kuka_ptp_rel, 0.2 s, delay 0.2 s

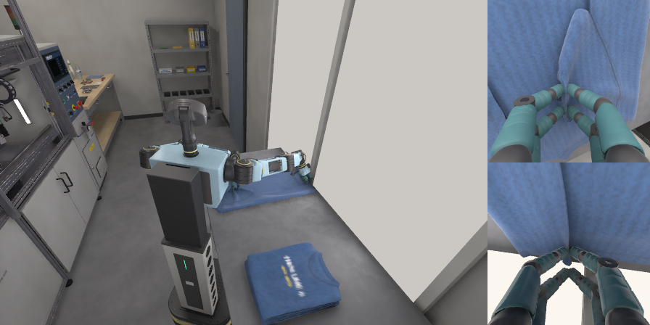R joints 78 46 -108 40 77 -63 -27, 564 -577 850, 5 -44 -90, 86 48 -19, 0, tips 18 -7 132, 19 9 132, -19 5 132, -19 -5 132. L joints 73 -4 -98 71 -87 77 -88, 364 -116 851, -26 -8 -96, -92 -29 27, 0, tips 19 3 131, 19 -12 131, -19 -13 130, -19 4 132. Torso joints 727. Base. Camera -713 -431 1810, 81 20 -56, 24 -97 1

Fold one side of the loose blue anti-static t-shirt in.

R: PTP_REL {A1 0.28, A2 1.80, A3 0.31, A4 2.35, A5 -0.08, A6 1.05, A7 0.86}
R: SET_thumb({thumb_x -0.1, thumb_y -14.9, thumb_z 5.4})
R: SET_index({index_x 0.0, index_y 16.7, index_z 7.8})
R: SET_middle({middle_x 0.0, middle_y 17.9, middle_z 7.9})
R: SET_ring({ring_x 0.0, ring_y -18.1, ring_z 7.8})
L: PTP_REL {A1 0.73, A2 0.26, A3 -0.71, A4 1.77, A5 -1.49, A6 -0.61, A7 1.88}
L: SET_thumb({thumb_x -1.0, thumb_y 19.4, thumb_z 12.6})
L: SET_index({index_x 0.0, index_y -19.2, index_z 18.5})
L: SET_middle({middle_x 0.0, middle_y -19.0, middle_z 17.8})
L: SET_ring({ring_x 0.0, ring_y 22.5, ring_z 20.9})
